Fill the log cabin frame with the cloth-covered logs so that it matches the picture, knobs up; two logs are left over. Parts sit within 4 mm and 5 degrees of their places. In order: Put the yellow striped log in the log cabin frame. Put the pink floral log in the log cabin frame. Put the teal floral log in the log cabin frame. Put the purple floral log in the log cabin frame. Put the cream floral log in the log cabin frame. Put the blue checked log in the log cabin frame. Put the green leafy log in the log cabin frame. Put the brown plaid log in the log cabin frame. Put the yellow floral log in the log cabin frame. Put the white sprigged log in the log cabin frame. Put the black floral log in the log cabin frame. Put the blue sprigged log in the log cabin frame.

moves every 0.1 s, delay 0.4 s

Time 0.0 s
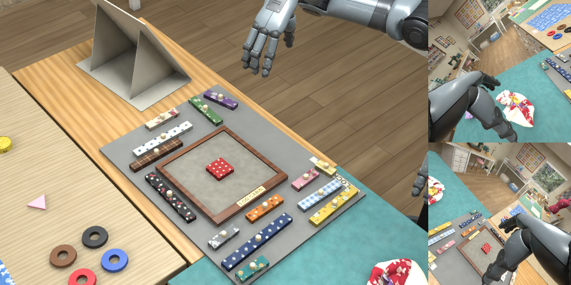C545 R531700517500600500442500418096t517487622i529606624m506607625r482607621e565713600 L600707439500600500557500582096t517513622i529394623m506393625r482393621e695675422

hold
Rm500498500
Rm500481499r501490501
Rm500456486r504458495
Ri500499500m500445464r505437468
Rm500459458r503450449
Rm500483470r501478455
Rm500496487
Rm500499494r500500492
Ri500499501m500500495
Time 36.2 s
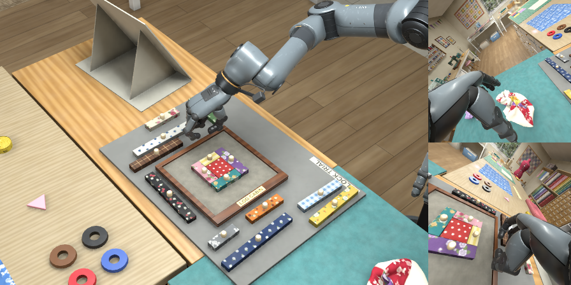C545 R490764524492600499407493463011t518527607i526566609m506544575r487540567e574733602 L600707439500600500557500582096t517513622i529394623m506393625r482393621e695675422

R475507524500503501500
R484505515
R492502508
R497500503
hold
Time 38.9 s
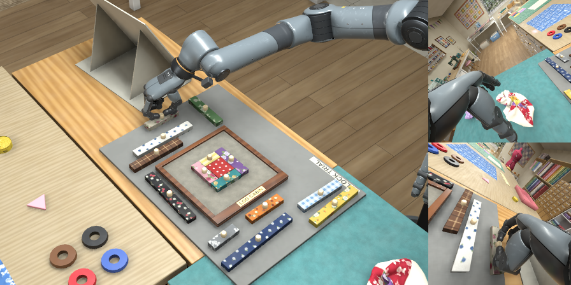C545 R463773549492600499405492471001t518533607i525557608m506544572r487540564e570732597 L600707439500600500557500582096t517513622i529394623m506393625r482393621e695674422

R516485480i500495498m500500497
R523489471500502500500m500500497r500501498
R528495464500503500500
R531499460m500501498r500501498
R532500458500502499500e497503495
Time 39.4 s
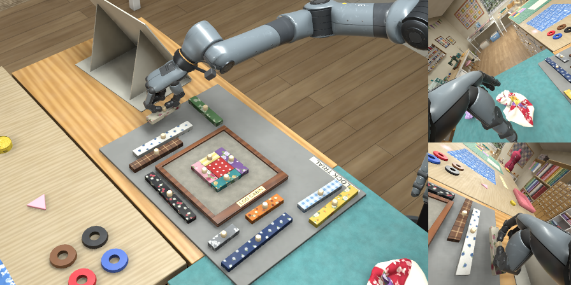C545 R466764545492600499404492472001t517533607i525557608m506544567r487540559e569729599 L600707439500600500557500582096t517513622i529394623m506393625r482393621e695674422

R531500459500503499500e495501493
R526499466500502500500
R520500474500501500500
R512500484
R506500492
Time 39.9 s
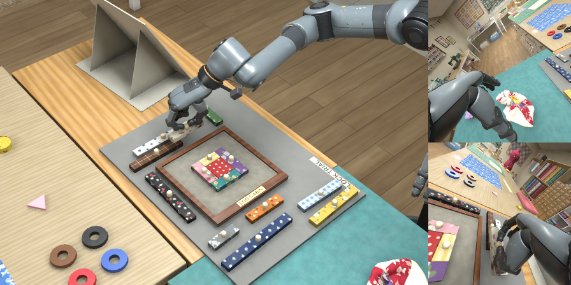C545 R482763525492600499403492476001t517533607i525556608m506545564r487542557e570731598 L600707439500600500557500582096t517513622i529394623m506393625r482393621e695675422

R503500497
R501500499
hold
hold
hold
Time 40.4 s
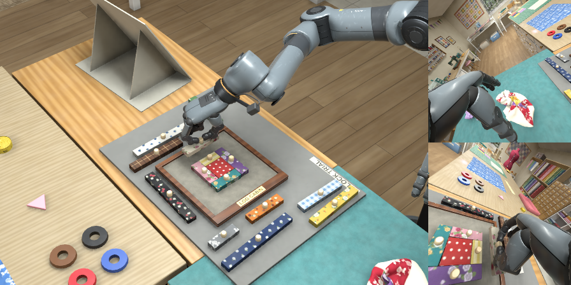C545 R490763514492600499403492478001t517533607i525556608m506545564r487542557e568733595 L600707439500600500557500582096t517513622i529394623m506393625r482393621e695674422

R501506500500501499500
R502512500
R501515500
R501514500
R502511499
R503507497
R502504497
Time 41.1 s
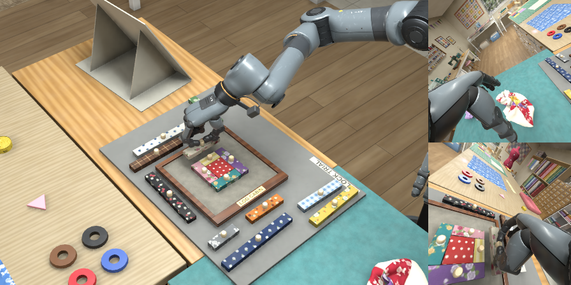C545 R491765514493600499403493479001t517533607i525556608m506545564r487542557e568734594 L600707439500600500557500582096t517513622i529394623m506393625r482393621e695674422

R501502499
R500502500
R500502500t502504498i500496498r500501500
Rt501501499i500499499
R501499500t500499500i500501500r500499500
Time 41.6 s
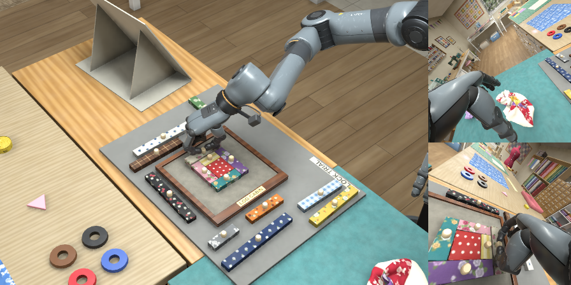C545 R492770513493600499403493479001t517533607i525556608m506545564r487542557e569736594 L600707439500600500557500582096t517513622i529394623m506393625r482393621e695674422

Rt500499500i500501500r500499500
Rt500498500i500502500
Rt500498500i500502500
Rt500494500i501507500m500500502r500500502
Rt500496500m500499505r500499505
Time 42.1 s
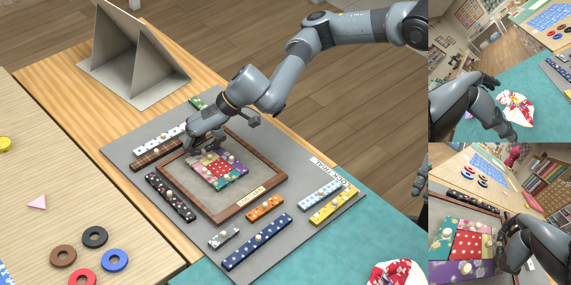C545 R492771513493600499403493479003t517532607i525557609m506545564r487542557e569736594 L600707439500600500557500582096t517513622i529394623m506393625r482393621e695674422

Rm500500506r500500506
R500499500m500500506r500499506
R500493500m500500505r500499505
R501487500m500499504
R507484497r500500502
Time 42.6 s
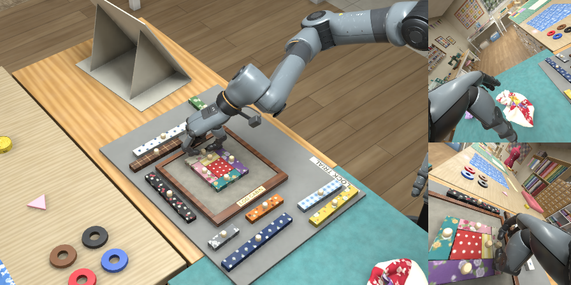C545 R492771513493600499403493479011t517527607i525564609m506544566r487541559e569736594 L600707439500600500557500582096t517513622i529394623m506393625r482393621e695674422

R515485493500499500500m500500502
R526491488t500500501e501497504
R537497484500498500500
R546500479500497500500
R551501476500496500500
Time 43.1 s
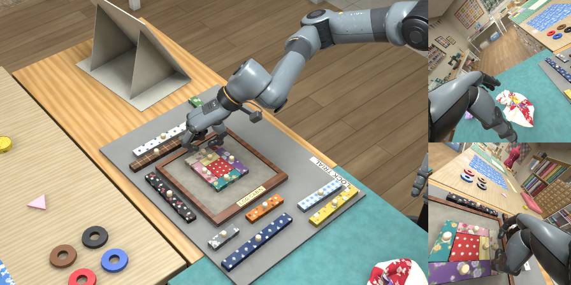C545 R492767513493600499403493479011t517527607i526565609m506544574r487540566e569735594 L600707439500600500557500582096t517513622i529394623m506393625r482393621e695674422

R553501476501496500500
R553500476501497499500e496503492
R553500475500497499500e494503489
R553501475500496500500
R553503475500496500500
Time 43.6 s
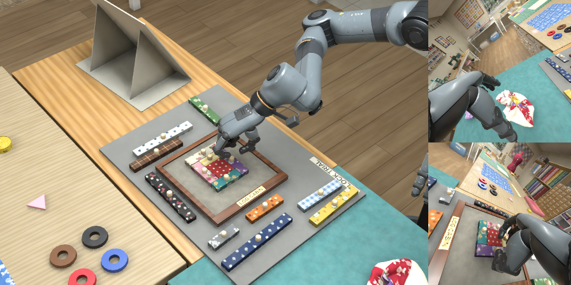C545 R514764503492600498404492474012t517526608i526565609m506544575r487540567e570736595 L600707439500600500557500582096t517513622i529394623m506393625r482393621e695675422

R551505476500497499500
R543507480500497499500
R533508485
R520506491500498500500
R511503495e497501493
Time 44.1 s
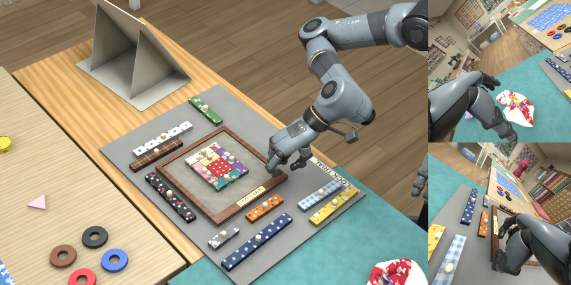C545 R544765490492600497406492468012t517526608i526565609m506544575r487540567e568739588 L600707439500600500557500582096t517513622i529394623m506393625r482393621e695674422

hold
R501500499500500499500
hold
R500500500
hold
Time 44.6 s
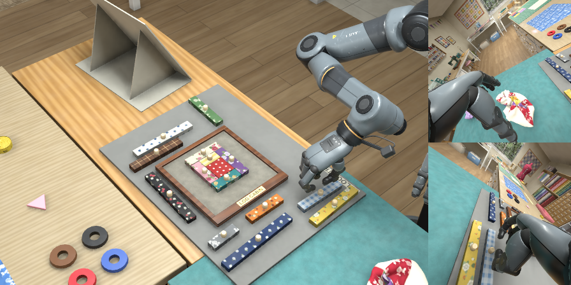C545 R560768483492600497407492465012t517526608i526565609m506544575r487540567e566744579 L600707439500600500557500582096t517513622i529394623m506393625r482393621e695675422

hold
R501505501
R501511501499499499500
R501512501
R500510501t501503500i500497500
R500507500t501505500i500495500
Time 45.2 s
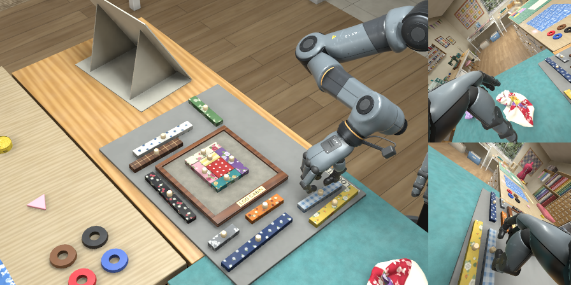C545 R560768483493600497407493465012t517526608i526565609m506544575r487540567e566744579 L600707439500600500557500582096t517513622i529394623m506393625r482393621e695675422

R500505500
Ri500495500
R500501500i500495500
Rt500502500i500495500
Rt500503500i500499500
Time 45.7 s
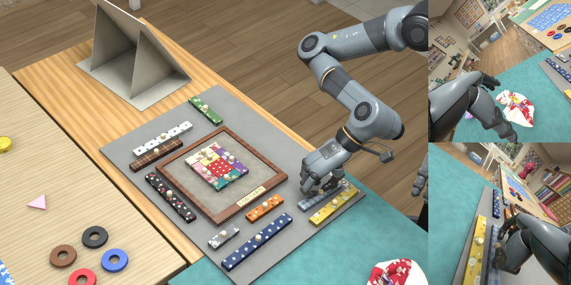C545 R560773483494600496407493464007t517530608i525562609m506544575r487540567e567745581 L600707439500600500557500582096t517513622i529394623m506393625r482393621e695675422

Rt500500499i500499499m500500499
Rt500502498i500497497m500500497r500500498
R500500500t500503498i499495497r500500497
R500497500t500501499i500498499m500500497r500500497
R501492500t501502500i500498500m500500497r500500497
R501487500t501502500m500500497r500500497
R499484500m500500497
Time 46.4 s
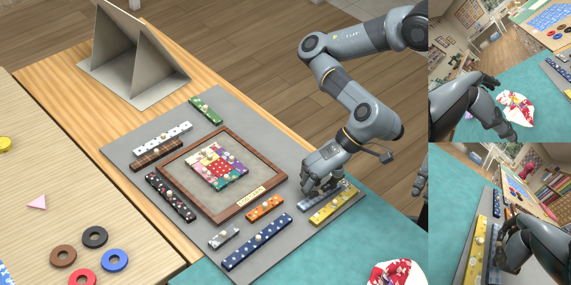C545 R560774483494600496407493464002t518532607i525557608m506544574r487540566e568745582 L600707439500600500557500582096t517513622i529394623m506393625r482393621e695675422

R492482501500496500500t500503499i500497499r500501498
R484482502500490500500
R471485504500483500500
R460490505500476500500i500497499
R450495506500470500500t501504499i500496498m500500499
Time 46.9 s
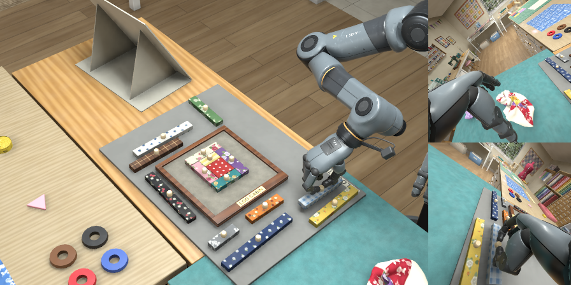C545 R560770484494600496407493464002t517532607i525557609m506544569r487540561e567745581 L600707439500600500557500582096t517513622i529394623m506393625r482393621e695675422

R443498507500467500500m500500498r500501499
R441498507499465500500t501505498i499495497m500500497r500501498
R441498507499465500500t502506498r500501498
R441498507499465500500i500494497m500501498r500501498e484485485
R441497506499465501500e480494471
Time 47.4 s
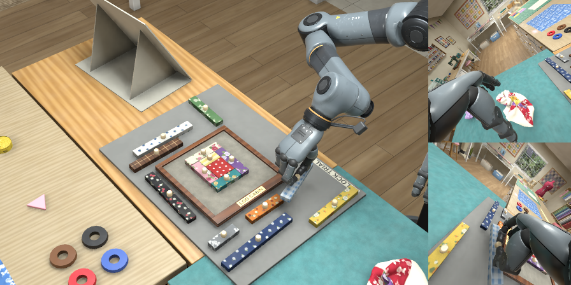C545 R543763485496600496427494432002t517532607i525556609m506544568r487541560e568735593 L600707439500600500557500582096t517513622i529394623m506393625r482393621e695675422

R445498506499467501500m500501499
R450498505499469501500r500500499
R457499504499472501500
R465500504499477501500
R476501503500485501500
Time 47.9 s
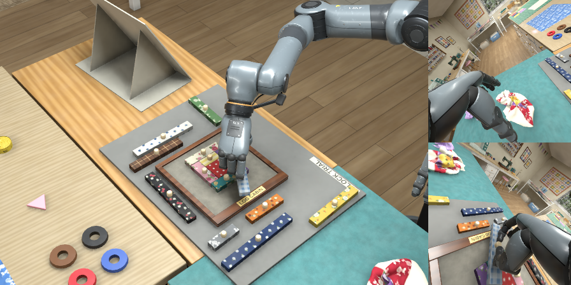C545 R510762489499600495483495402001t517532608i525556609m506545564r486543557e561726589 L600707439500600500557500582096t517513622i529394623m506393625r482393621e695675422

R486501502500492501500
R494501502500496501500
hold
Rt501504498i500497498
Rt501503499i500498499m500499501r500500501
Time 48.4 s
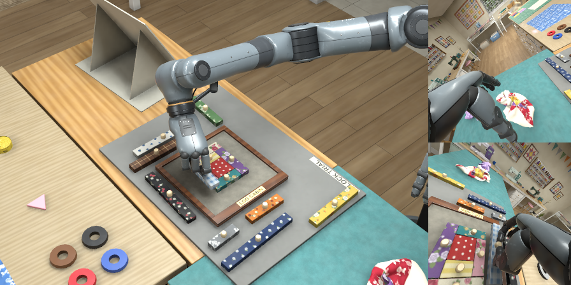C545 R488763491502600494529493405002t517532608i525556609m506545564r486543556e552723562 L600707439500600500557500582096t517513622i529394623m506393625r482393621e695675422

Rm500499502r500499502
Ri500497499m500499503r500499503
hold
hold
R499506500500498499500
